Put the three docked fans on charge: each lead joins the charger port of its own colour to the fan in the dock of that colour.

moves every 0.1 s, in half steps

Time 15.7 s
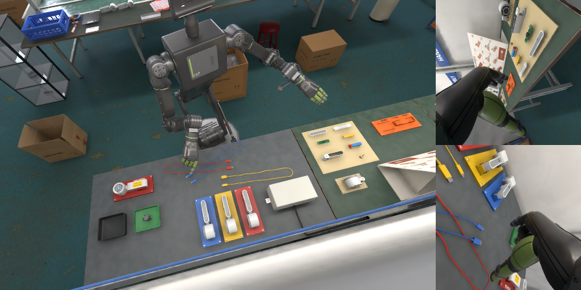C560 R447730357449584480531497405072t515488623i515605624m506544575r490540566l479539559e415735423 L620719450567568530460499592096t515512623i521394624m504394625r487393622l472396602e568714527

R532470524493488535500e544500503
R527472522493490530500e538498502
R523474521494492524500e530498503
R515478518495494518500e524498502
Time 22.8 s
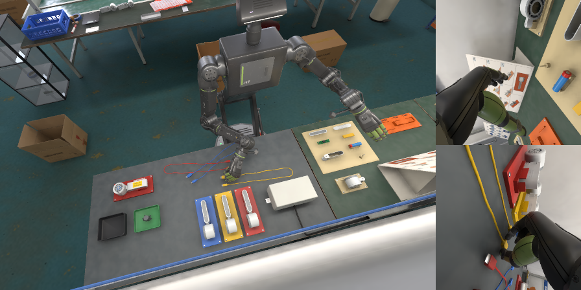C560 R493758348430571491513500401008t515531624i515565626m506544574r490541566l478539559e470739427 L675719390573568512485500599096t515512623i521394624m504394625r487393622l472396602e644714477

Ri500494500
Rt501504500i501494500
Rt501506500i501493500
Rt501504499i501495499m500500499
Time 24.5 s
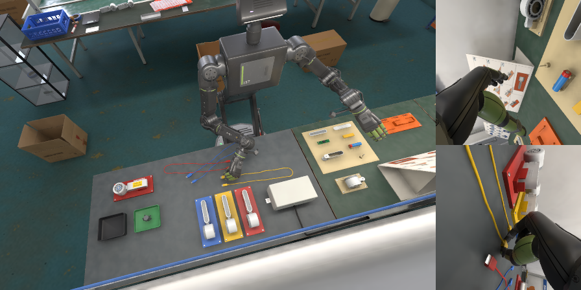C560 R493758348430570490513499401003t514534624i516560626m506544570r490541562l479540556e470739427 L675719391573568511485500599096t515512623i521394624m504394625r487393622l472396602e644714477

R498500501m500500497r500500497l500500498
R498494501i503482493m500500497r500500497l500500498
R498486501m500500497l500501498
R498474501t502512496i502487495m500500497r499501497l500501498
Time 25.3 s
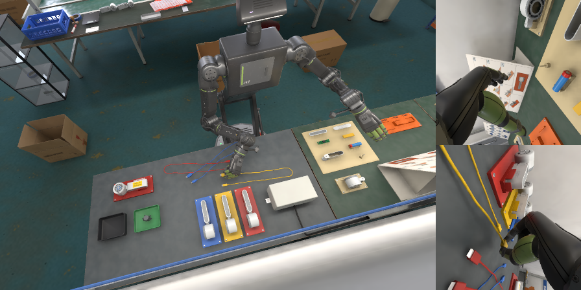C560 R493750348430571491514500401004t515534625i515560626m506545564r490542556l478541552e471739425 L675719390573568512485500599096t515512623i521394624m504394625r487393622l472396602e644714477

R498490501
hold
hold
R515488506500490500500
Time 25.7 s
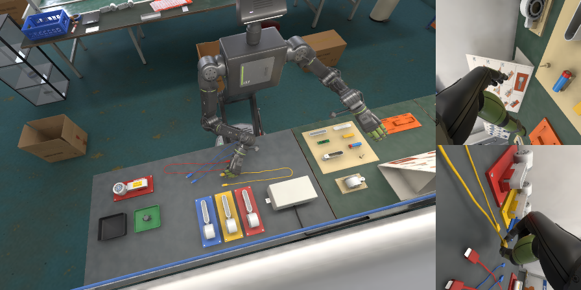C560 R493749349430571490514500401004t515534625i515560626m506545564r490542556l478541552e471738425 L675719390573568512485500599096t515512623i521394624m504394625r487393622l472396602e644714477

R533478510500478500500
R549474512498466500500
R556474514500454500500
R559474512500448500500e474494496
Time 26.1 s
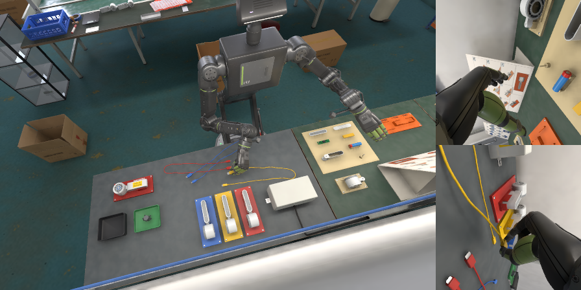C560 R505744350436571470542500409004t515534625i515560626m506545564r490542556l478541552e470738425 L676719390573568512485500599096t515512623i521394624m504394625r487393622l472396602e644714477

R559476511500446500500t501509497i502490496e471492491
R558478508500446500500t501511497i502488496m500500499r500501500e472492489
R556480508500446500500t501513496i502487496e471492485
R554482507500446500500t501515495i502486495l500500499
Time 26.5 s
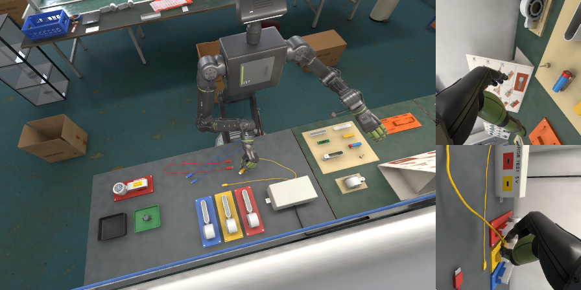C560 R518739351452570447574500433004t515534624i516559626m506545563r490543556l478541552e464737422 L675719390573568512485499599096t515512623i521394624m504394625r487393622l472396602e644714477

R554484505500444498500t502517494i503484494r500500499
R553486503500444498500t502518494i503483493
R553488501500446498500
R556490497500446500500
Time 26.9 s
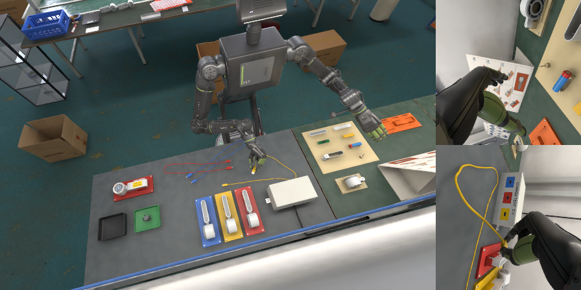C560 R532737351478571433595499468003t515534624i516559625m507545563r490543556l478541551e457733417 L675719390573568512485500599096t515512623i521394624m504394625r487393622l472396602e644714477

R557492495500444500500
R560498492500444498500
R559504488500446498500
R551510486500452500500
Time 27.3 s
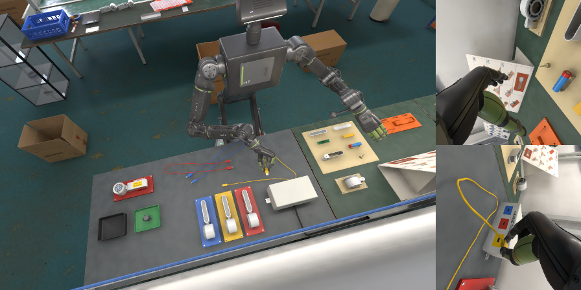C560 R546737349506570429600499508003t515534624i516559625m507545563r490543556l478541551e454726406 L675719390573568512485500599096t515512623i521394624m504394625r487393622l472396602e644714477

R541514483500460500500
R529518482500474498500
R516518483500486498500
R506512493t502515495i503486495
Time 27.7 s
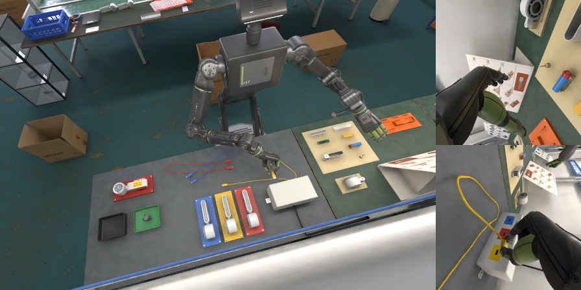C560 R553741345518570431597499525003t515534624i516559625m507545563r490543556l478541551e454722400 L675719390573568512485500599096t515512623i521394624m504394625r487393622l472396602e644714478

Rt501510497i501491497l500501500
Rt501508498i501492498
hold
R498498500r500500501l501500501
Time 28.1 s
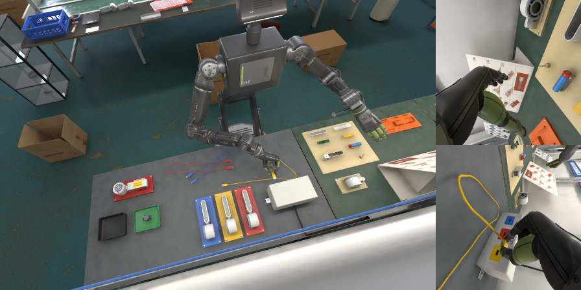C560 R553741345519570431597499525004t515533625i516560626m507545563r490543556l478542551e454721400 L675719390573568512485500599096t515512623i521394624m504394625r487393622l472396602e644714478

R498500500m500500501
R498510500500500498500
R497520497499502498500
R497524495499504496500
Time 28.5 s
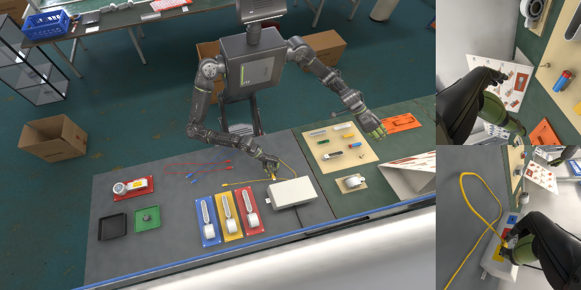C560 R553744345519570431597498524004t515533625i516560626m507545564r490543557l478542552e454722400 L675719390573568512485500599096t515512623i521394624m504394625r487393622l472396602e644714478

R498520493
R499516489499502498500
R501512488
R503508488
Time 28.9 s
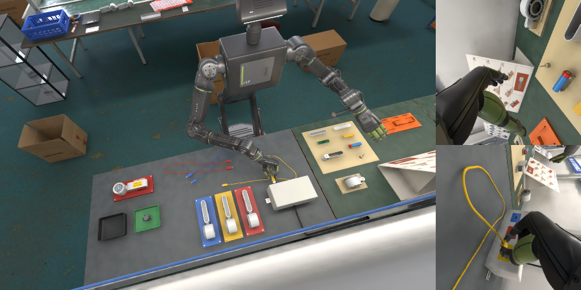C560 R553748342519569430597496523004t515533625i516560626m507545564r490543557l478542552e455723402 L675719390573568512485500599096t515512623i521394624m504394625r487393622l472396602e644714478

R501502488
R500498490
R500498492
R499498494
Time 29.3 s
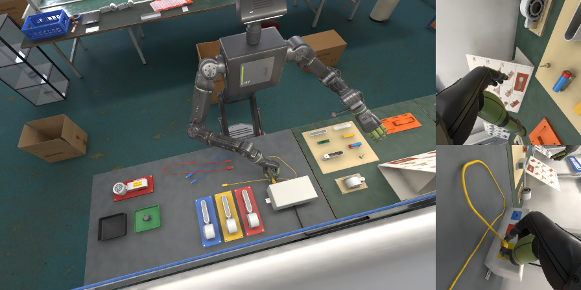C560 R554748340519569430597496523004t515533625i516560626m507545564r490543557l478542552e456723400 L675719390573568512485500599096t515512623i521394624m504394625r487393622l472396602e644714478

R499496494
R498496491
R497498489t501510497i501491497
R496498491t501512496i501489496
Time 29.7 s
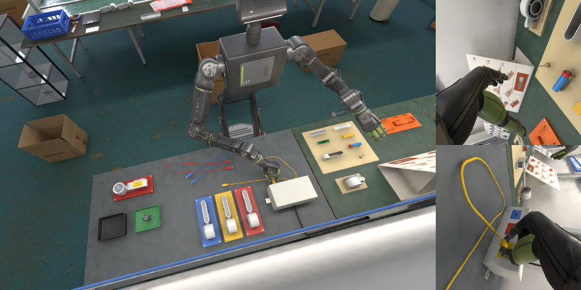C560 R554748338519569430597496523004t516534624i516560626m507545564r490543557l478542552e456722399 L675719391573568512485500599096t515512623i521394624m504394625r487393622l472396602e644714477

Rt501513496i502487496m500500499r500500499
Rt501514495i503485495l500500499
Rt501516495i503484494
Rt501517494i503482493
